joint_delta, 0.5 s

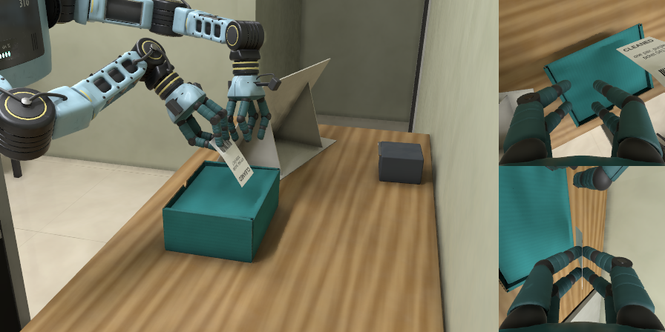R joints 59 11 -73 97 16 -92 75, 556 20 233, 71 -3 -70, 70 -4 71, 0, tips 19 -6 130, 19 7 130, -19 6 131, -19 -6 131. L joints 76 37 -78 77 85 -77 105, 581 156 200, 10 -24 -97, -40 -90 18, 30, tips 19 23 131, 19 -23 131, -19 -23 131, -19 23 131. Torso joints 762. Base. Camera 888 -994 636, -23 89 -40, 97 26 1

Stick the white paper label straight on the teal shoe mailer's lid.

R489453476456487528497500t500505498i500490495m500486493r500514493 L482416505318511502551501t500500500i500500500m500499500r500501500 B500500500
